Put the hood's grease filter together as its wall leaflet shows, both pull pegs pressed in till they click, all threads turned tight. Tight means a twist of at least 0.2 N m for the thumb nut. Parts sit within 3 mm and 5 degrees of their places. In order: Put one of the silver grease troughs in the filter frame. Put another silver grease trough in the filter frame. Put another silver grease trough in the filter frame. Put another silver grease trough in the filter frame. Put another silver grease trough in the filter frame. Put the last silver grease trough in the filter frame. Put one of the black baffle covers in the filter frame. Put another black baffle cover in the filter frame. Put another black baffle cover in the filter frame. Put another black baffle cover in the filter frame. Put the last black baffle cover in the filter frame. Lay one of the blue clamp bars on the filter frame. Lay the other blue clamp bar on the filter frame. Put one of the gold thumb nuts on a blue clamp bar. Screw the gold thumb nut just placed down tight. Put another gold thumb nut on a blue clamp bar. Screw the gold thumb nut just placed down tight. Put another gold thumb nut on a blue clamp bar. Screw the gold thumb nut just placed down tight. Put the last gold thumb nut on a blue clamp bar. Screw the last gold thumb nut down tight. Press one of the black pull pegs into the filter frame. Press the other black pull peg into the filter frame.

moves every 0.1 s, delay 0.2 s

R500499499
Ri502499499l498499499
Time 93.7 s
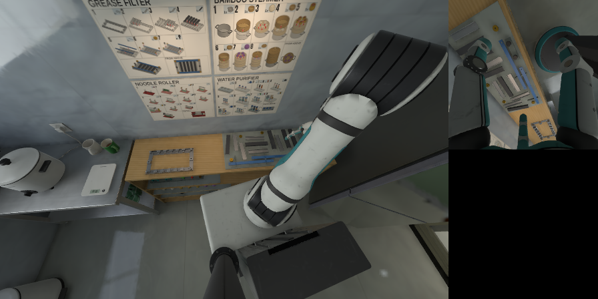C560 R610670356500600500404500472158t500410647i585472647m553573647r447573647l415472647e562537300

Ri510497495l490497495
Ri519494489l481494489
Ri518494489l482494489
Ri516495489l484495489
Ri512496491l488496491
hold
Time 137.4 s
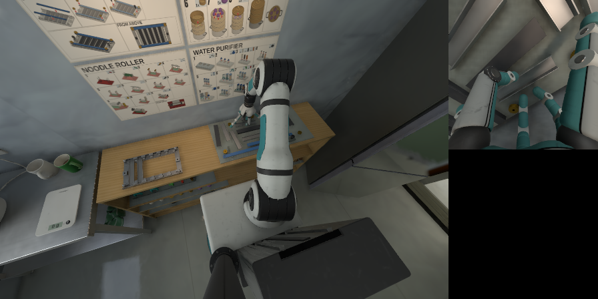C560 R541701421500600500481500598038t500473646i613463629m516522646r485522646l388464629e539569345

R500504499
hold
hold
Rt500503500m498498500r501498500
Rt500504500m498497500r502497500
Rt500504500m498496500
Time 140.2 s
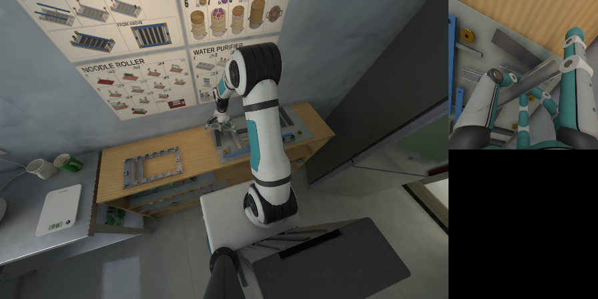C560 R494687395501600500526500597029t500477646i600468640m513518646r488518646l410471645e516551327

R443500467500517501500
R443500466499517501500
R443501467499517501500
R442501467500516501500
R442500467500516501500m499491497
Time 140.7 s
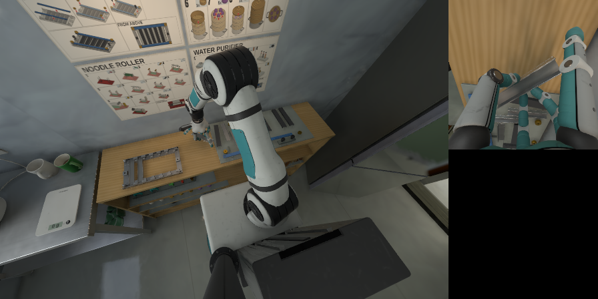C560 R463688378500600500555500584029t500477646i600468640m513518646r487518646l411471645e502552320

R443500467500517501500
R443500467500517501500
R443501466499517501500r501491496
R443500467499517501500
R443500467500516500500
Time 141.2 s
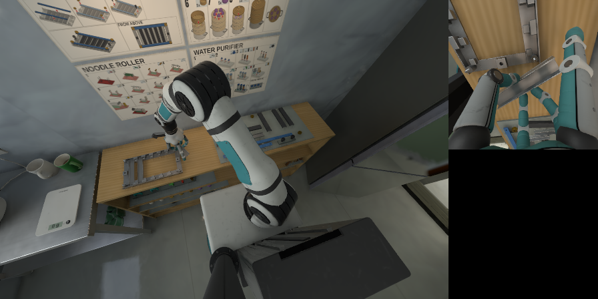C560 R431689361500600501578500563029t500477646i600468640m514518646r488518646l411471645e487557312

R443500467500516500500
R447501468500516501500
R454500473500514501500
R464500479500510501500
R476499486500507501500r500492497
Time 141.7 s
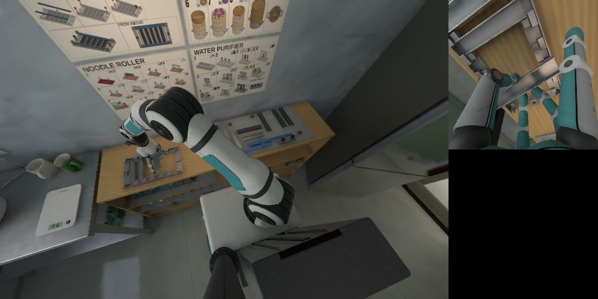C560 R401690344501600500593499537029t500477647i600468640m513518646r487518646l411471645e473568305

R488499492500504501500
R496498496
hold
hold
R501499500
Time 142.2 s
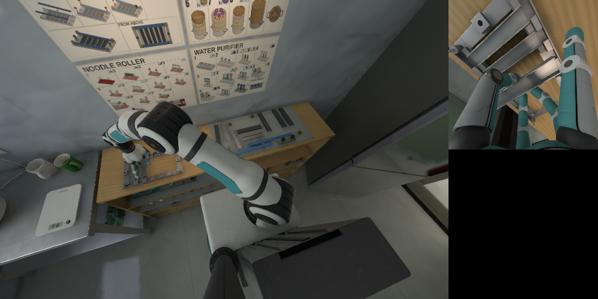C560 R391690339500600500596500528029t500477647i600468640m513518646r487518646l411471645e469571303

R501502500499500502500
R502508499496500504500
R503514500495500506500
R503519500494499508500
R503518499495499507500
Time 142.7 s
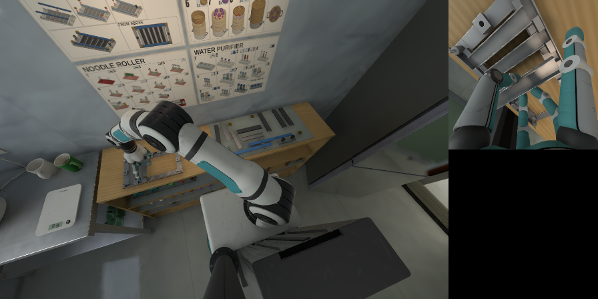C560 R391694339495600496596506528029t500477647i600468640m513518646r487518646l411471645e470572305

R502514499
R501508499498500501500
R501504500497500500500
R502501501497501499500
R505500501498503499500
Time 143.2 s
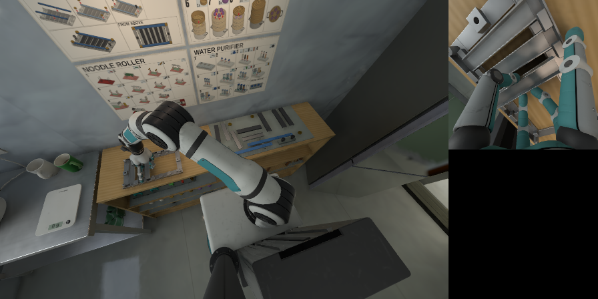C560 R391701339489599490595513529029t500477647i600468640m513518646r487518646l411471645e469575308

R506500501499504497500
R502500501500502494500
R499500502500499494500
R498500503500498498500
R499500503501499502500t500512494m499492497r499492498
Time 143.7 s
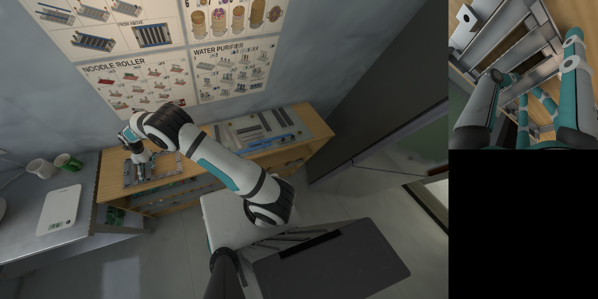C560 R392701340495599487596508525029t500476647i600468640m514517646r487518646l411471645e468577309

R500502500503501506500
R500502499504501506500
R500501499503501504500
R501500499502500503500
R504499500502497502500
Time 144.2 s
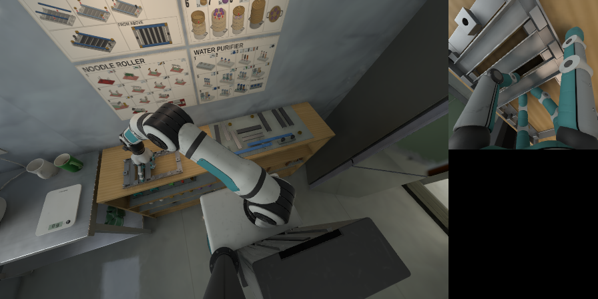C560 R391703340490599491596512526029t500477647i600468640m513518646r486518646l411471645e468577309

R505500500503496499500
R503501499504498496500
R501502497504500496500
R501503496504502498500
R501504495t500506497m500496498r500496498l501501501
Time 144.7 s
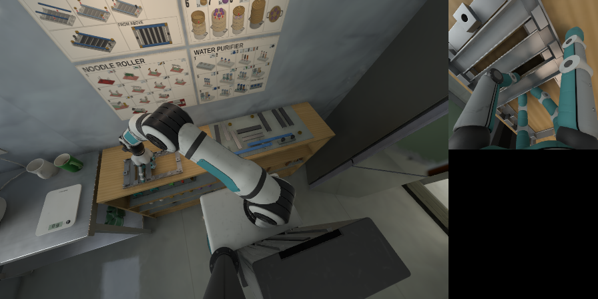C560 R392703340491599495595510529029t500476647i600468640m513518646r486517646l410469644e468576307

Rt500499500m499500500r500499500l501499500
Rm500501500r499500500
Rm501501500r499501500
Rt500500499
Rt500499500m502501500r499501500
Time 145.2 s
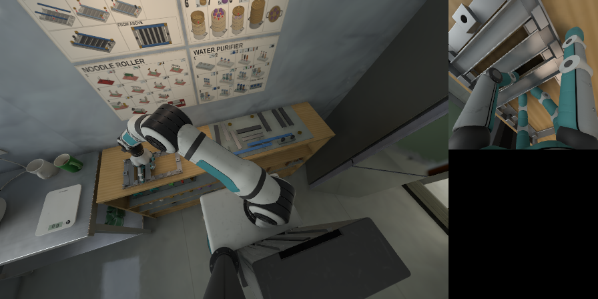C560 R391703340492600495596509528032t500474647i600468640m513519646r486518647l409470643e468576307

Rt500498500m502501500r498502500l502499501
hold
R502501498t500499500l502499502
R502498498m500501500l503499502
R502489498503501498500l503499502
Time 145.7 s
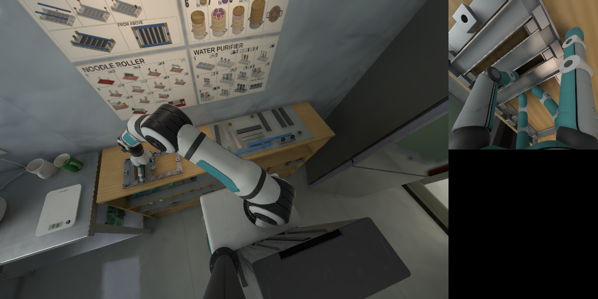C560 R391703340492600496596509528036t500472647i600468640m515520646r484520646l408469643e468576307

R502477498503500497500
R503468497503496496500i503499498m501501500l496499498
R508468495503489495500i507498495r500501500l487498492
R513473493502480496500i509497493l482497489
R517481490501472498500i508497494l484497490
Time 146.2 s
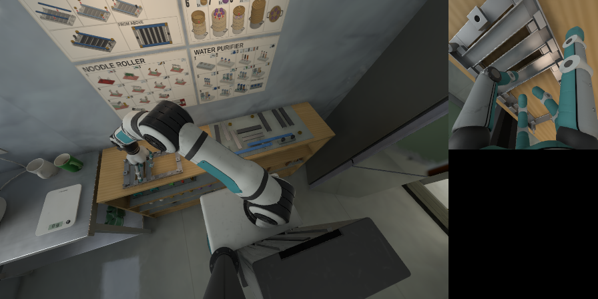C560 R393691339498600499594502535037t500472647i602467638m515521646r484521646l407467643e470570303

R518489490500472499500i507497494l488497492
R514493492500478500500i504499496l494498495
R509496495500487500500i504499496l497499497
hold
Rl497500498
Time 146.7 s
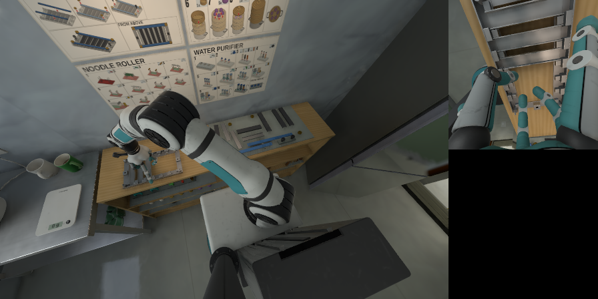C560 R400686335499600500571500570038t500472647i611464631m516521646r484521646l389464631e475562300

Rl497499497
R501499499500500500500
Rl499500499
hold
R502499500
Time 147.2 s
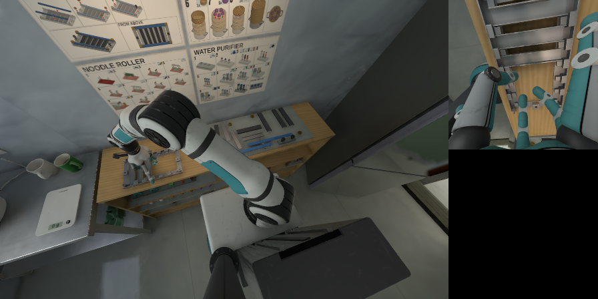C560 R400686335500600500571500570038t500472647i613464629m516521646r484521646l387463629e475562300

hold
hold
R502498499
hold
R503499500
R509499503500501500500
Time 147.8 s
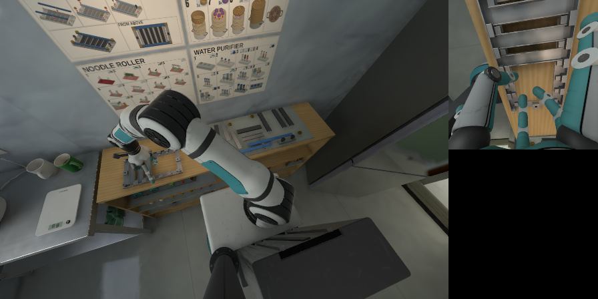C560 R401686335500600500571500570038t500472647i613464629m516521646r484521646l387464629e475561300

R519499507500502500500
R535498514500503500500
R549499519500505500500
R557499523500506500500
R561499524500506500500
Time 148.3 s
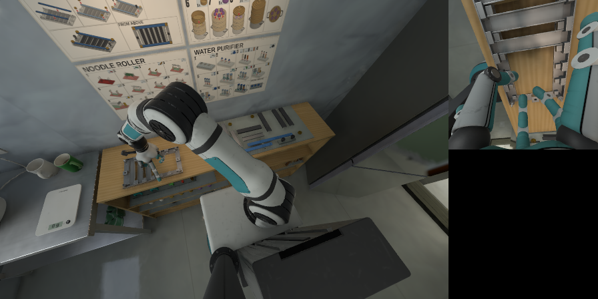C560 R411686339500600500573500568038t500472647i613464629m516521646r484521646l387464629e479558302

R562499525500506500500
R562500525500506500500
R561500525501506499500
R561499525501506499500
R562499525500506499500
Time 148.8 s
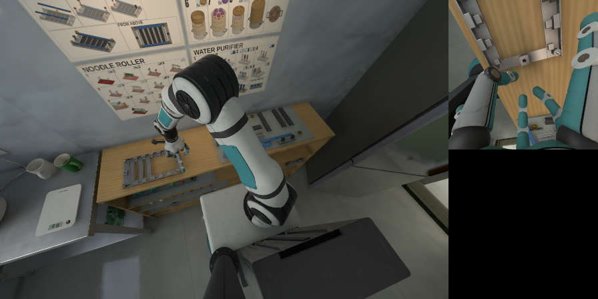C560 R443686352499600499581501559038t500472647i613464629m516521646r484521646l387464629e495548307

R562500525500506499500
R562500525500506499500
R562499525501506499500
R562499525501506499500
R561500525500506500500
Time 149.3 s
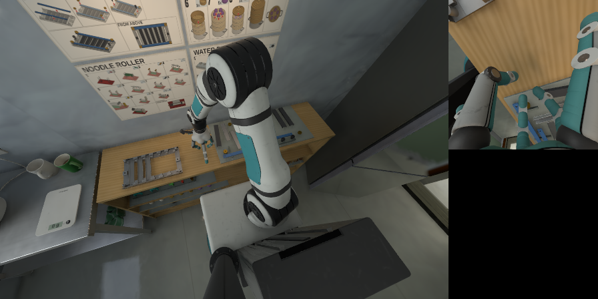C560 R480686367499600500587501548038t500472647i613464629m516521646r484521646l387464629e513543313

R561500525500506500500
R561500525500506499500
R559499524501506499500
R554499522501505499500
R541499517500504499500
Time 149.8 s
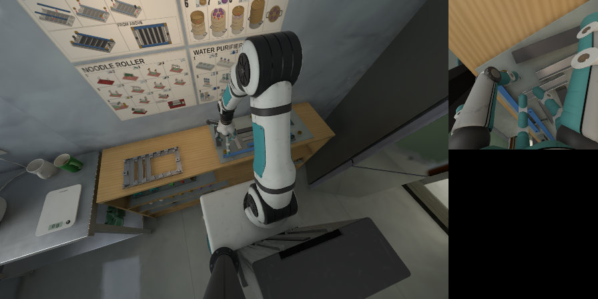C560 R509687378499600499592501539038t500472647i613464629m516521646r484521646l387464629e524543318

R526500511
R512500505
hold
hold
hold
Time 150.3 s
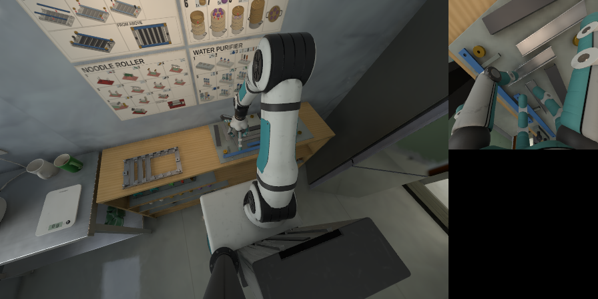C560 R524687385500600499594501535038t500472647i613464629m516521646r484521646l387464629e532544322

hold
hold
R500499500
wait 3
R501507500
R501515500500501500500
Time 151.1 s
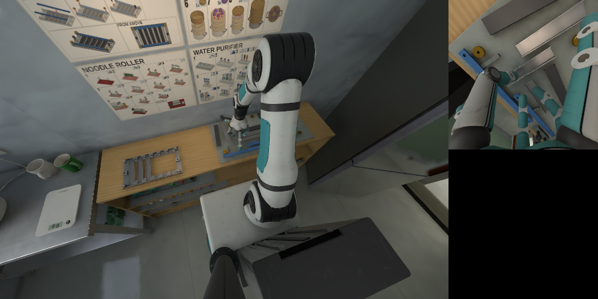C560 R524687385500600500594500535038t500472647i613464629m516521646r484521646l387464629e532544322

R501524500
R501529500
R501527499501500500500
R501520499
R500512499
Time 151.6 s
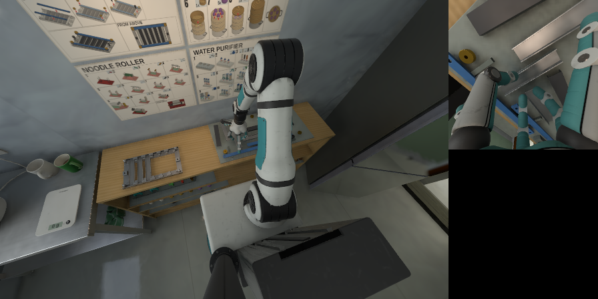C560 R524699385500600500594500534038t500472647i613464629m516521646r484521646l387464629e531551330

R500507499
R501503499
hold
R501500500t500501500
hold
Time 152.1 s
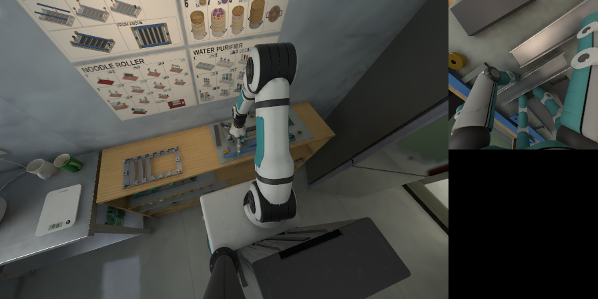C560 R524703385500600500594500534038t500472647i613464629m516521646r484521646l387464629e530553332

Rt500502500m499499500r501499500
Rt500506500m497497500r503497500
hold
Rt500506499m497496500r503496500
Rt500501499m497496500r502498500
Rt500506497i499500501m499497498r502497498l501500501
Rt500510495i495501504m497495496r504495496l505501504
Rt500514493i494502505m496493495r505493495l506502505
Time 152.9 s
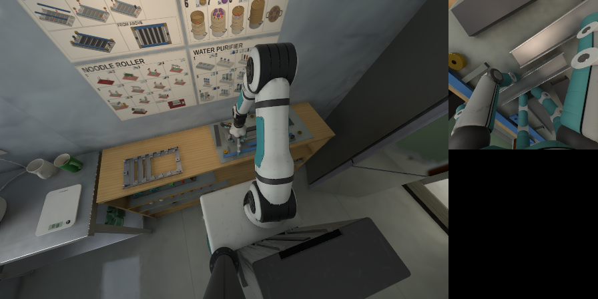C560 R524703385500600500594500534031t500475647i613464629m513519647r486519647l387464629e530553333

R501499499t500513494i494502505l506502505
R501496499t500512495i494502505l506502505
R501492499t500511495i494502505r503492497l506502505
R500484499i494502504l506502504
R499477499i494502504l506502504
